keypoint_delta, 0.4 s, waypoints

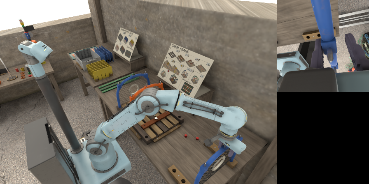R 327 678 452, 0 100 1, 54 1 -84, 38. Base. Camera 950, -5 60 80, 100 8 0

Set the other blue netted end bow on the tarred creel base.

R501499500520501468480500531
